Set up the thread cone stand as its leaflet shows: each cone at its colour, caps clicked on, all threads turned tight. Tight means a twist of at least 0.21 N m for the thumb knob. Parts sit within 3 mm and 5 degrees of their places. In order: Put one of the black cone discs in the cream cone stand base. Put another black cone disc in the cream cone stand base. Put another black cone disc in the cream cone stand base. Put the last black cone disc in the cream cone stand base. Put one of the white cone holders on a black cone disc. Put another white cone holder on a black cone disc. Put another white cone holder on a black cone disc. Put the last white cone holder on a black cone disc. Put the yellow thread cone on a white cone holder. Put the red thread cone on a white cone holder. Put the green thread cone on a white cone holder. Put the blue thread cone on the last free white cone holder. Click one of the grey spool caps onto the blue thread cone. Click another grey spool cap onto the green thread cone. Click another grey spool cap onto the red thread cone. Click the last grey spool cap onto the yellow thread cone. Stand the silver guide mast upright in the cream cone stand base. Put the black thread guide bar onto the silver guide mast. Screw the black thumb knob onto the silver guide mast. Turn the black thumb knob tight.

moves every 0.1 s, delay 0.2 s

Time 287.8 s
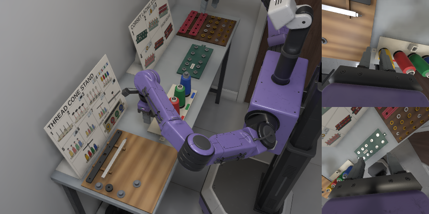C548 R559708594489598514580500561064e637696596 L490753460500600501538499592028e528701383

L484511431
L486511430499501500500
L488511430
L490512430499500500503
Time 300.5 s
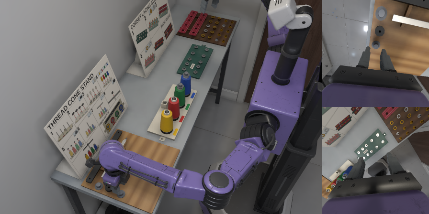C548 R559708594489598514580500561064e637696596 L463767391500600500539500592031e542714362

L501525501
L501529501
L501528500
L500522500
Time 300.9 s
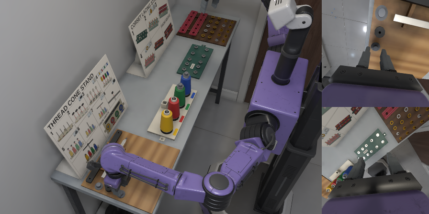C548 R559708594489598514580500561064e637696596 L463771391499600500538500592031e542716361

L500514500
hold
hold
hold
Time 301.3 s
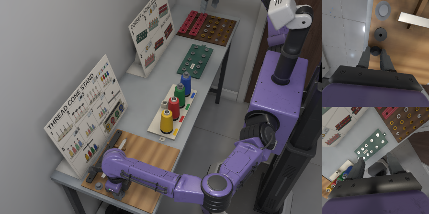C548 R559708594489598514580500561064e637696596 L463779391500600500538500592031e542718361

hold
L500500500500500500479
hold
hold
hold
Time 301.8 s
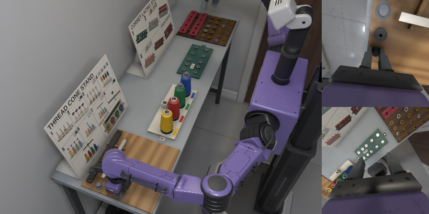C548 R559708594489598514580500561064e637696596 L463780391499600500538500592023e542718361

hold
L500499500500500500493
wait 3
L501491502500500500504
L503481505
L510471517
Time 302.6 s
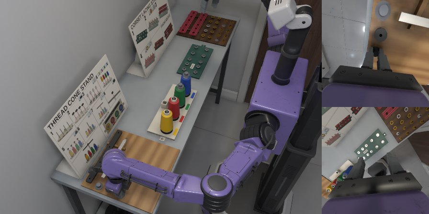C548 R559708594489598514580500561064e637696596 L463780391500600500538500592017e542718361

L517467529
L524467543
L529470552e499494502
L532473558
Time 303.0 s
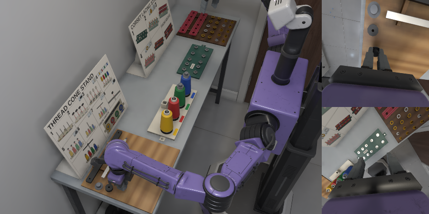C548 R559708594490598514580500561064e637696596 L466772395499600500538500592017e543717360

L533474560
L534475560
L534474561
L534474561
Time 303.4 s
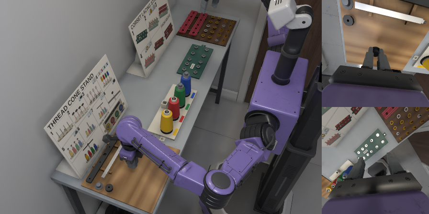C548 R559708594490598514580500561064e637696596 L476762415499600500538500592017e542714362

L533474561
L533475561
L533475561
L534475561
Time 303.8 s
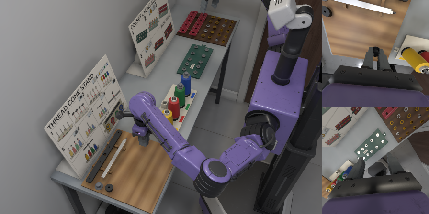C548 R559708594490598514580500561064e637696596 L487753435499600500538501592017e538707367

L534475561
L534475561
L533475561
L533474561
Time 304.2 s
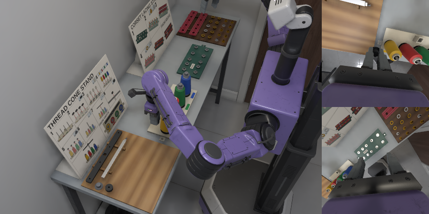C548 R559708594490598514580500561064e637696596 L496746452499600500538501592017e534699377

L533475561
L532477558
L530481553
L522494540
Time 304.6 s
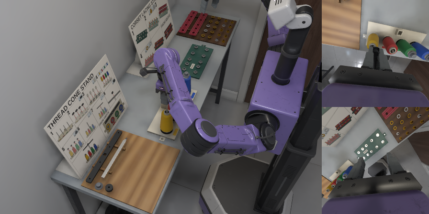C548 R559708594489598514580500561064e637696596 L508737474499600500538501592017e530690391

L514506526
L506511513
hold
L501503501
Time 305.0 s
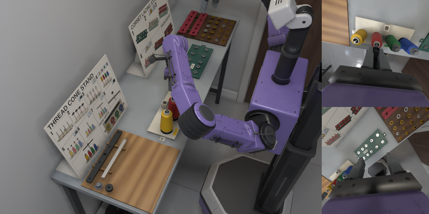C548 R559708594489598514580500561064e637696596 L515734486499600500538501592017e529686403

hold
hold
hold
hold
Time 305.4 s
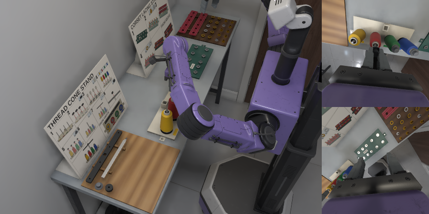C548 R559708594489598514580500561064e637696596 L515736487499600500538500592017e528687404

L501508500
L502516500
L502523499
L502526499
L501523499
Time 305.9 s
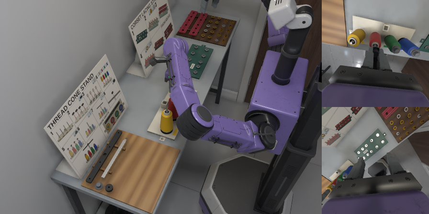C548 R559708594489598514580500561064e637696596 L516739487500600500538500592017e527688404

L501519500
L500515500
L500513500
L500512500
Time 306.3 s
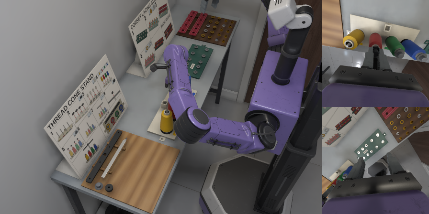C548 R559708594489598514580500561064e637696596 L516747487500600500538500592017e526691403

L500511500
hold
hold
L501508500
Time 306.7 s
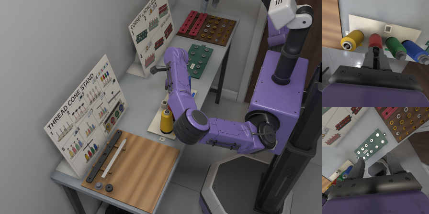C548 R559708594489598514580500561064e637696596 L516749487499600501538500592017e525692403

hold
hold
L501503500
L501499500
L501498500
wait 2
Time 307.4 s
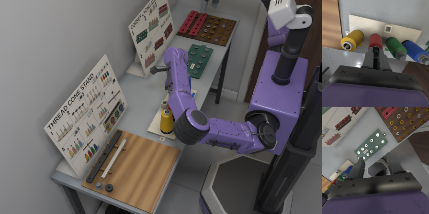C548 R559708594489598514580500561064e637696596 L516749487499600501538500592017e525692403

hold
L501498500500500500512
hold
hold
hold
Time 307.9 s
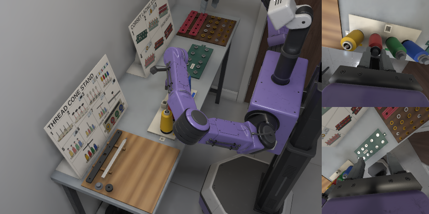C548 R559708594490598514580500561064e637696596 L516749487499600501538500592029e525692403

hold
hold
L500500500
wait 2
L499493499500497500500
L497486497500493500500
L491481489500488500500
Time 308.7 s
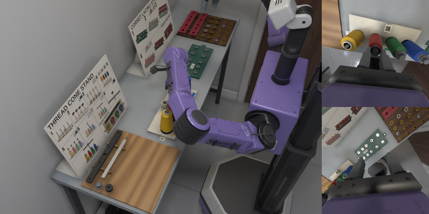C548 R559708594489598514580500561064e637696596 L516749487499600500538500592029e525692403

L483484480500484500500
L472493468500480500500
L464502458500477500500
L458509451500476499500
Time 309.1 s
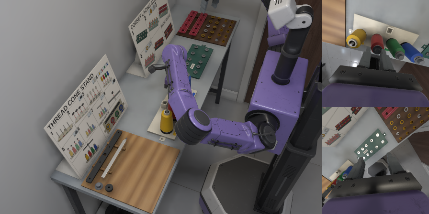C548 R559708594489598514580500561064e637696596 L514744484499600500528500596029e526691401

L456511448500476500500
L456512448499476500500
L455513448499476500500
L455513448499476500500
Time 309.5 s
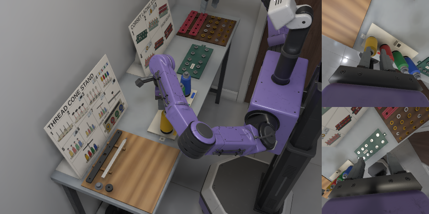C548 R559708594489598514580500561064e637696596 L501745470500600501502499600029e528694390

L455513448499475500500e505517478
L455513447499475500500
L455513447499475500500
L455513447499476500500
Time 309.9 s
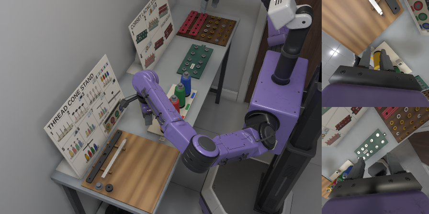C548 R559708594489598514580500561064e637696596 L487749453500600501475499597029e531699381

L455513448499476501500
L455513448500476501500
L455513448500475501500
L455513447500475500500
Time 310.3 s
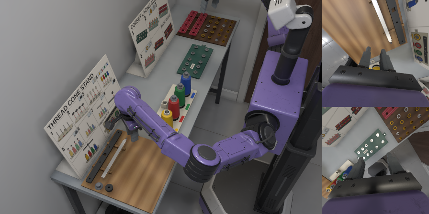C548 R559708594489598514580500561064e637696596 L472753436501600500450500586029e531703377

L455513447499475500500
L455513448499476500500
L455513449499476501500
L459514453499477501500
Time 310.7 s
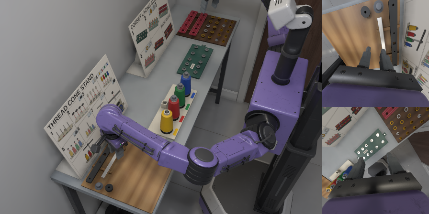C548 R559708594489598514580500561064e637696596 L458758419501600501428500569029e530706377

L465515460499479501500
L476518472499484501500
L486519485499489501500
L493515494500494501500
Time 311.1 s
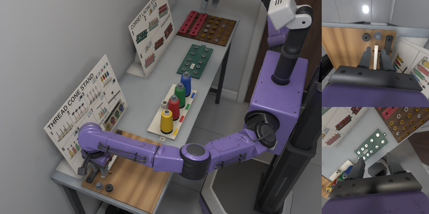C548 R559708594489598514580500561064e637696596 L445762403501600500412501548029e526709383

L498508498500497501500
L499503500
hold
hold
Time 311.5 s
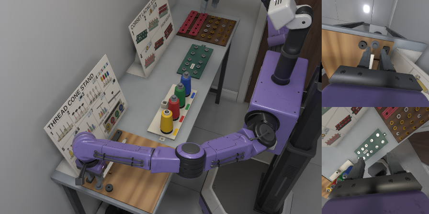C548 R559708594489598514580500561064e637696596 L441767400501600500408500539029e524712385

hold
hold
L501508500
L502516501
L502525501
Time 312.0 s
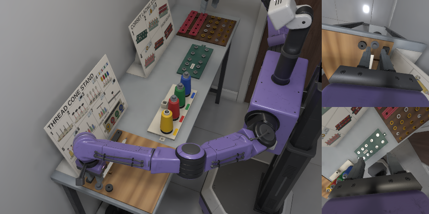C548 R559708594489598514580500561064e637696596 L441768400500600500408500539029e524712385

L501528501
L501527500
L501522500
L500514500
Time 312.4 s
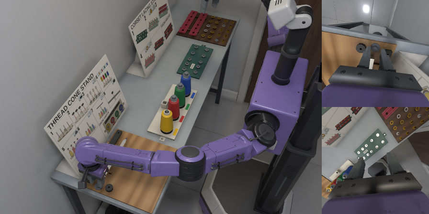C548 R559708594489598514580500561064e637696596 L442775400500600500408500539029e524714384

L500506500
hold
hold
L500500500500500500481
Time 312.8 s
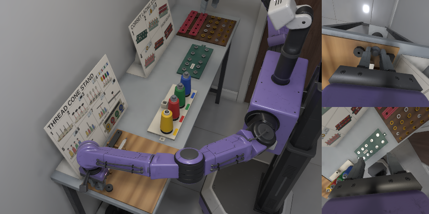C548 R559708594489598514580500561064e637696596 L442780400500600500408500539029e523716383

hold
hold
hold
hold
hold
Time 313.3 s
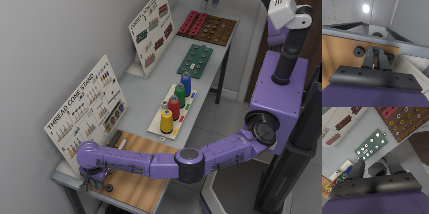C548 R559708594489598514580500561064e637696596 L442780400500600500408500539017e523716383

L501489500500501500504
L502478502500503500500
L508463508500505500500
L515454515500508500500
L526453526499509500500
L536457536500510499500
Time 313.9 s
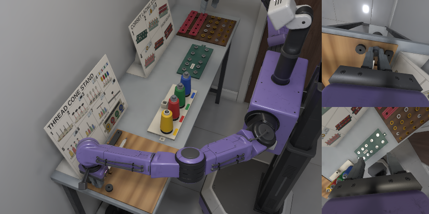C548 R559708594490598514580500561064e637696596 L442776400500600500409500540017e524714383

L543465544500510499500
L548470548500510499500
L550474549500509499500
L551475550500509499500
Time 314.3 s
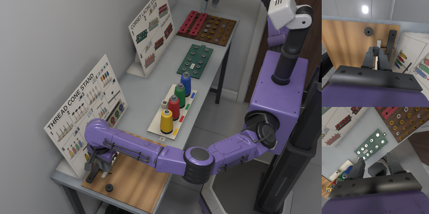C548 R559708594490598514580500561064e637696596 L452760411499600500414500550017e529707378

L550476551500509499500
L550476551500510499500
L550476551500510499500
L551476551500510499500
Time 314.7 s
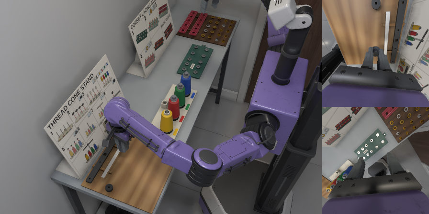C548 R559708594490598514580500561064e637696596 L468752427499600500419500559017e533704374

L551475551501509499500
L551476551500509499500
L551476551500509499500
L550476551500509499500e494485522
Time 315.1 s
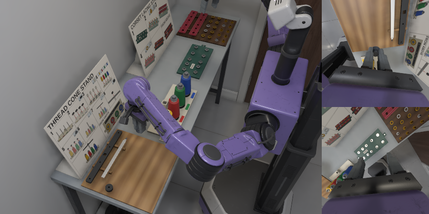C548 R559708594490598514580500561064e637696596 L482745441500600499425500567017e534699377

L548478549501509499500
L544483544501509499500
L533495533501508499500
L521507521501506500500
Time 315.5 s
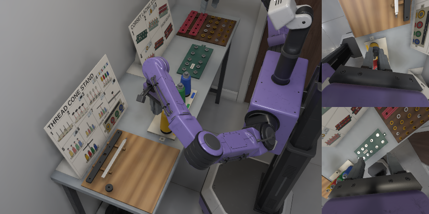C548 R559708594490598514580500561064e637696596 L498737457500600499433500574017e532694383

L511511511
L504508504
hold
hold
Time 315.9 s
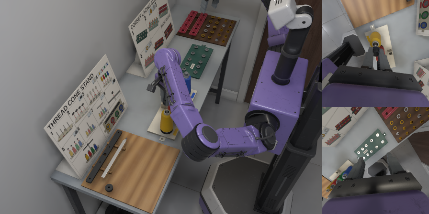C548 R559708594489598514580500561064e637696596 L508736468500600500439500579017e530693388

hold
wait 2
L500508500
L500516500
L500523500
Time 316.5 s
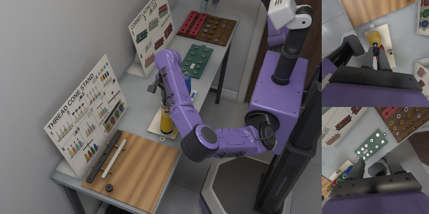C548 R559708594489598514580500561064e637696596 L508737468500600500439500579017e530693388

L500525500
L500522500
L501518499
L500514500
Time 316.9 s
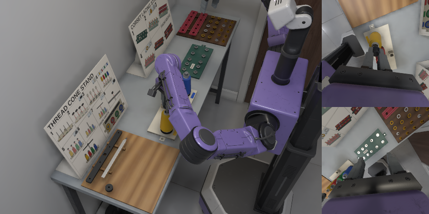C548 R559708594489598514580500561064e637696596 L508743468500600500439500579017e529695387

L500512499
L500512500
L500511500
hold
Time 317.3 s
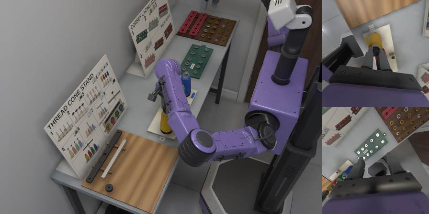C548 R559708594489598514580500561064e637696596 L508748468500600500439500579017e528697387

L500508500499500499500
hold
hold
hold
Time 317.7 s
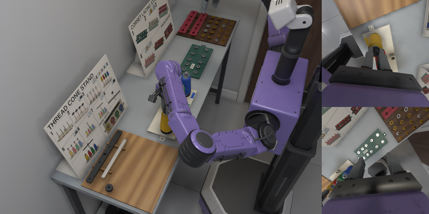C548 R560708594489598514580500561064e637696596 L508749468499600501439499579017e528698386

L500503500
L500499500
hold
hold
hold
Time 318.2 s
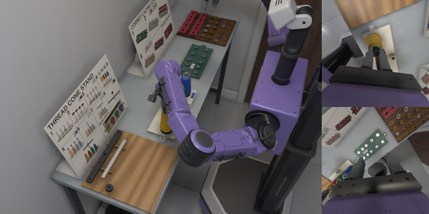C548 R559708594489598514580500561064e637696596 L508749468500600500439500579017e528698387

hold
hold
L500499500500500500511
hold
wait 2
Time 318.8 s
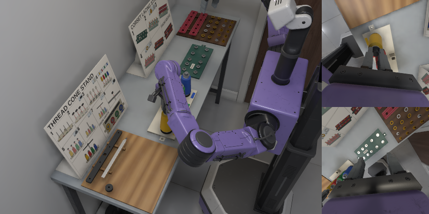C548 R559708594489598514580500561064e637696596 L508749468500600500439500579029e528698387

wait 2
L499492498498498502500
L495485496497496504500
L485483490494493507500
L473488482492490509500
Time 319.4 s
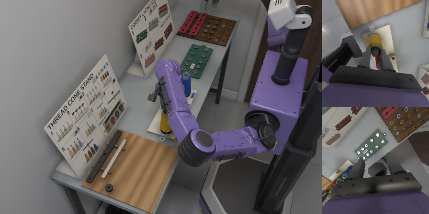C548 R559708594490598514580500561064e637696596 L508748468499600499438500579028e528697387

L460499473490488510500
L450509467489486511500
L444516462488486511500
L441519460487486512500
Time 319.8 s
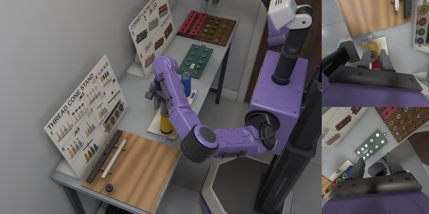C548 R559708594489598514580500561064e637696596 L501744463491599492432500573028e530694388

L441519460486486511500
L441519460486486511500
L442519460485486510500
L443520460485486510503
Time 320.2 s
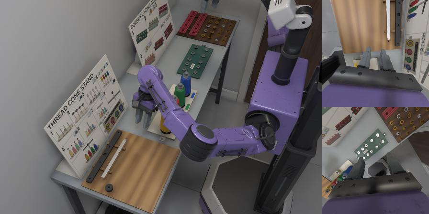C548 R559708594489598514580500561064e637696596 L480750450482595474420501559028e529694389

L447520462486487509500
L454521466487488508500
L468521476489490506500
L482522486492493504500
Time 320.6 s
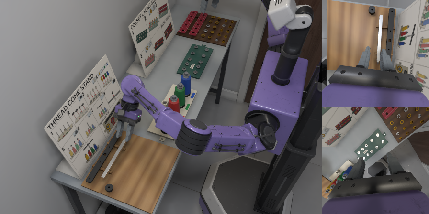C548 R559708594489598514580500561064e637696596 L462757437478587456411501546031e526695395

L492516494495496503500
hold
hold
hold
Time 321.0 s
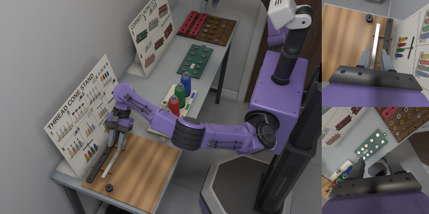C548 R559708594489598514580500561064e637696596 L456763432479582447408501539031e523698400

hold
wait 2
L501509500
L501518500
L501529500
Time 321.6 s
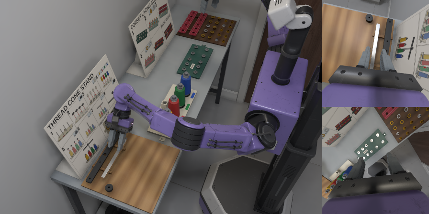C548 R559708594489598514580500561064e637696596 L456763432478582447408500539031e522698400

L500532500
L500531500
L500524500
L500515500
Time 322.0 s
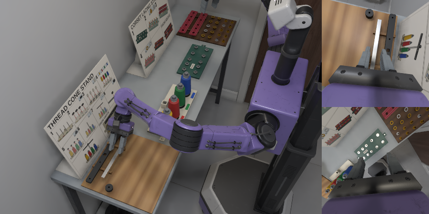C548 R559708594489598514580500561064e637696596 L456771432478582447408501539031e521702401

hold
hold
hold
L500500500501500500469
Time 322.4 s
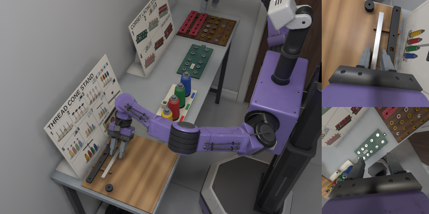C548 R559708594489598514580500561064e637696596 L456777432478582447408501538031e520705401

hold
hold
hold
hold
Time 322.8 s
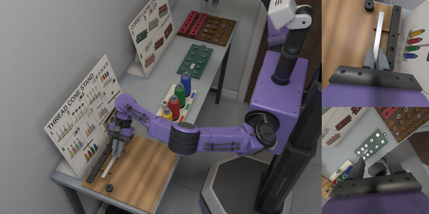C548 R559708594489598514580500561064e637696596 L456777432478582447408500539013e520705401

hold
L501494501503500499500
L502486502506500497500
L504476505511500495500
L506470509515500494500
L511467515519500492500
